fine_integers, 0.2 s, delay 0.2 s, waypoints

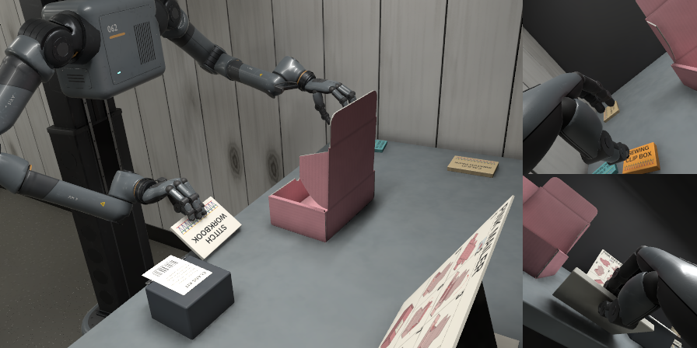R 428 -235 66, 79 -11 -60, 59 -9 80, 4, tips 17 32 122, 24 52 125, 6 52 125, -13 53 120. L 610 284 144, 49 -11 -87, -85 19 -50, 62, tips 17 -8 123, 27 -86 125, 6 -86 124, -16 -86 121. Base. Camera 1032 -1052 627, -42 80 -43, 90 43 -8
42832,-23500,6616,17707,15234,7700,375,1672,3150,12239,2387,5163,12516,560,5187,12546,-1308,5252,11988,61021,28416,14377,-17266,21514,-5720,6197,1692,-768,12341,2711,-8586,12485,560,-8644,12426,-1611,-8632,12125,0,0,0

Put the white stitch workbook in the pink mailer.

45173,-22249,13102,19330,16619,6178,129,1980,5567,11352,2186,3261,11630,560,4115,12035,-1315,5142,11938,60985,28462,14337,-17268,21514,-5716,6196,1699,-826,12351,2695,-8531,12469,560,-8601,12469,-1597,-8569,12124,2,0,-3
